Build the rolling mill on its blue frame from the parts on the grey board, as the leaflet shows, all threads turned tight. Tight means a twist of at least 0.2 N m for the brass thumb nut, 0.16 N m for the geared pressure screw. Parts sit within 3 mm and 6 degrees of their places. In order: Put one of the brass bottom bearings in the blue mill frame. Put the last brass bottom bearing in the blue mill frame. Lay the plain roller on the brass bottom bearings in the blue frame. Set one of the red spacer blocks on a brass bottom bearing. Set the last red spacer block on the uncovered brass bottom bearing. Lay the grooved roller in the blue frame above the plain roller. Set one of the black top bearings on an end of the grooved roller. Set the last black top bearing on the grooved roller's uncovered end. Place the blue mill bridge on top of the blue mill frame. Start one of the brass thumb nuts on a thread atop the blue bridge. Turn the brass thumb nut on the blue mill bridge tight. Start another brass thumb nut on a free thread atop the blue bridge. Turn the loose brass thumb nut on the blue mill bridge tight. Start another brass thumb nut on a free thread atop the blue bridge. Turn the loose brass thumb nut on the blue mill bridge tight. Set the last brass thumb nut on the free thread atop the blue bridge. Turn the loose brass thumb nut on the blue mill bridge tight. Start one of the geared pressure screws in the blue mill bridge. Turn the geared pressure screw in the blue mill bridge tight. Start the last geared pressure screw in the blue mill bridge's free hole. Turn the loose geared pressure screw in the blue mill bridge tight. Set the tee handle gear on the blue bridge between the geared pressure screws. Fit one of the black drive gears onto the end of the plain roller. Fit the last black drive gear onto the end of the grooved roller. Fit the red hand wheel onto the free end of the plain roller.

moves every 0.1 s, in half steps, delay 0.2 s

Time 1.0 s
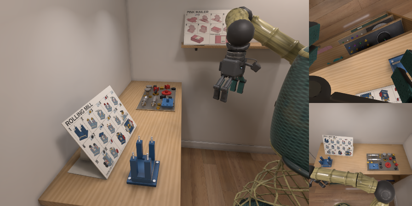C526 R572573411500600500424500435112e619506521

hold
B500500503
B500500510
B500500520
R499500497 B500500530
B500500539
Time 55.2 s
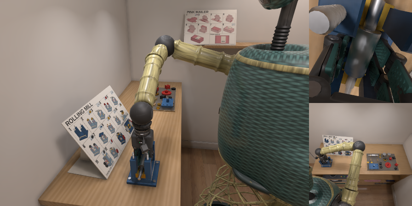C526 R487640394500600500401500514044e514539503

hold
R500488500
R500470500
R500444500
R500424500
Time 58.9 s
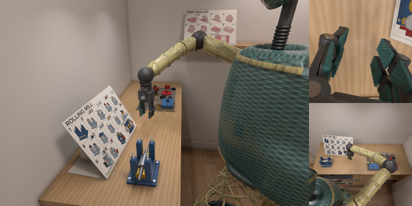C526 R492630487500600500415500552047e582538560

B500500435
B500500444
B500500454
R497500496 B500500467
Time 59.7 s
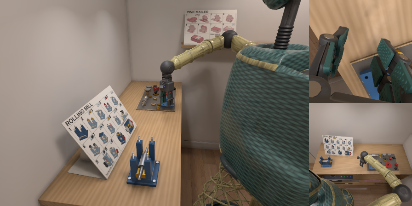C526 R519630517500600500431500573047e624538564

hold
hold
R501500512
R502500528
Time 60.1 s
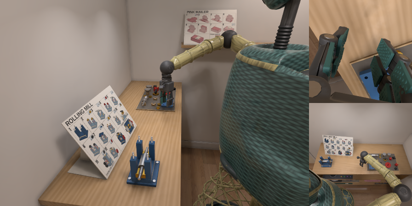C526 R518630517500600500431500572047e624538563

R505500551500502500500
R508502572500504500500
R508502595500504500500
R510502611500506500500
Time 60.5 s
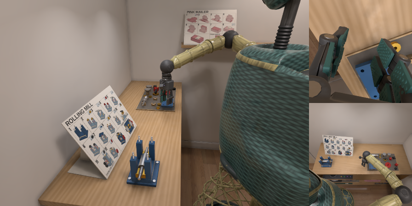C526 R519631530500600500432500574047e629539565

R511502618500506500500
R512502619500506500500
R512502619502508501500
R510502620502508501500e523522508
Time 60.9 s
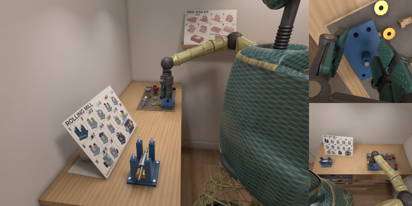C526 R522631556500600499436501577047e637542568

R510502620502506501500
R512502619503506499500
R512502619503506499500
R509500617502506501500
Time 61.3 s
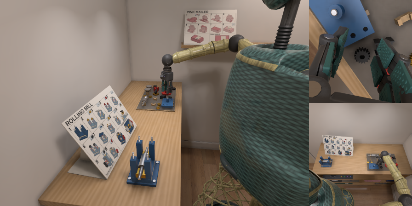C526 R524632583500600499440501580047e641546569

R509502617502508501500
R507502616502506501500
R507502616502506501500
R509500617503506499500
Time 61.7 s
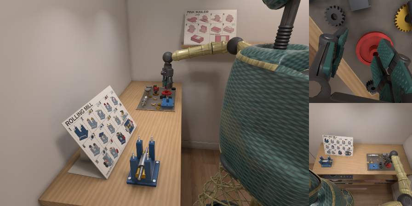C526 R526632606500600499444501583047e639551569

R507502616503506499500
R506502609502506501500
R506504591
R505506569504502500500
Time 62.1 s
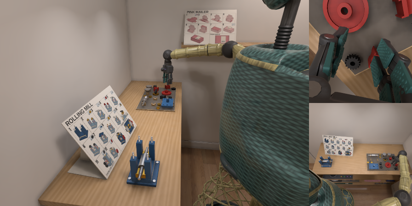C526 R528633631500600498448501585047e629557568

R501510540
R499516517
R496514503
hold
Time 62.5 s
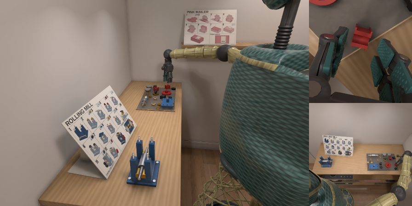C526 R529636642500600500448500586047e622562567

hold
hold
R500498500
hold
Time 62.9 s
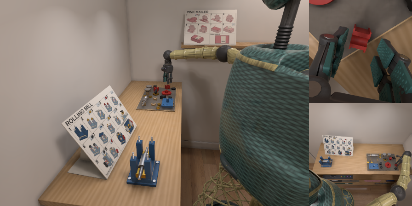C526 R529636642500600500448500586047e622562567

R500504500500500500496
R499514497500498500500
R500528496498496499500
R499540497
R499542497
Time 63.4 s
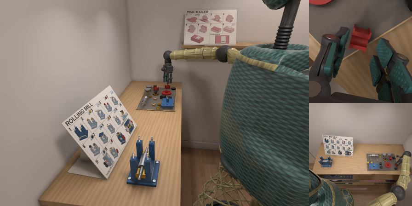C526 R529639642500600500447500585043e622563567

R499530497
R500514500
hold
hold
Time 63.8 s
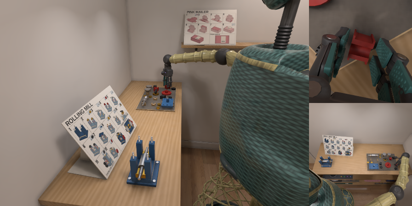C526 R529646641500600499447501585043e621567567

R498500499500500500477
hold
R501500498
hold
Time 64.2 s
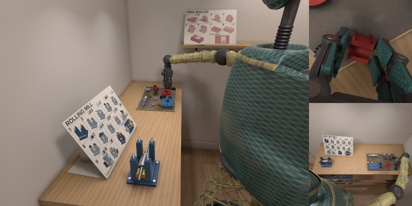C526 R529646641500600499447501585031e621567567

hold
hold
R500486500
R498470499
R499442497
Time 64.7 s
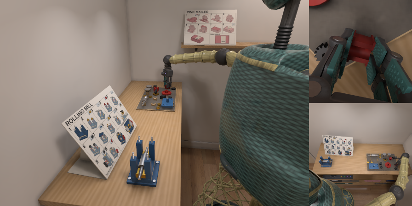C526 R529645641500600499447501585030e621567567

R499424493
R496426480500502500500
R493446463500504500500
R488470441500510500500
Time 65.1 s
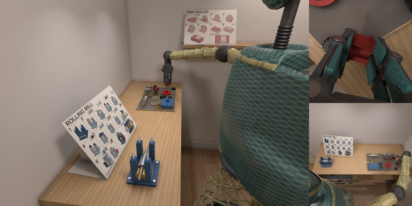C526 R529631639500600500447500585030e624559567

R483484419500514500500
R480490398498520499500
R476488382498524499500
R477490376497526501500
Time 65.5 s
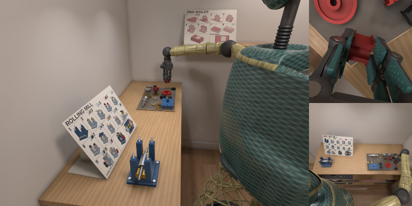C526 R525627622500600501457499590030e632551568

R475490375497526501500
R477490376497528501500
R474488377498528499500
R475490375498526499500
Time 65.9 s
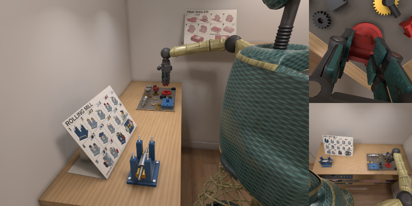C526 R521625599500600501473499596030e636543568

R473490374498526499500
R473490374497526501500
R473488374497526501500e473476487
R473490374498528499500e469476485
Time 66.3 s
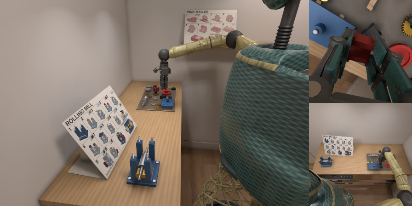C526 R515622568500600501496499600030e632536565

R473490374498528499500
R473488374500526500500
R476490378500524500500
R478490392497520501500
